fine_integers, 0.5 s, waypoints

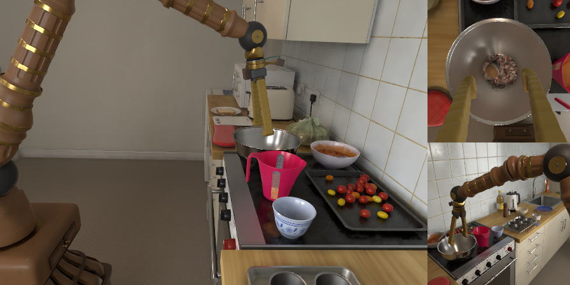R 926 160 1076, 21 2 -98, 12 -99 0, 97. Camera 691 -839 1390, 5 93 -36, 100 -4 4
92641,15989,107639,-31077,-1857,-3363,9684

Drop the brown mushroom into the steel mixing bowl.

91422,15891,113178,-31106,-1861,-3229,10984
